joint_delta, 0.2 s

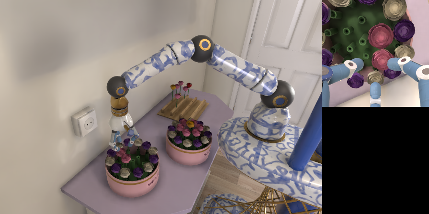R joints -16 59 40 68 -37 65 24, 534 352 174, 0 1 -100, 84 54 1, 43, tips 0 -29 146, 26 15 146, -25 15 146. Torso joints 583. Base. Camera 96 815 725, 43 -74 -52, -86 -51 3

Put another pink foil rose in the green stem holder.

R567455515567511488441501t500500500i500500500m500500500
